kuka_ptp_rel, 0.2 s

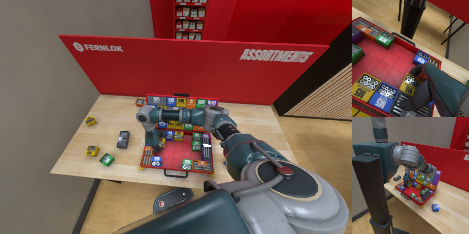R joints 52 22 -79 85 74 -96 -88, 420 -39 48, 17 -33 -93, -87 39 -30, 74, tips 15 2 124, 24 91 125, 6 92 126, -10 41 62, -22 39 56. Torso joints 852. Base. Head -20 55. Camera 122 -27 712, 54 -19 -82, -34 -94 0

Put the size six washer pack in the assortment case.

PTP_REL {A1 0.11, A2 0.23, A3 0.11, A4 0.08, A5 -0.17, A6 0.05, A7 0.22}
GRIP(74.6)
SET_ring({ring_x 0.0, ring_y 0.9, ring_z -0.1})
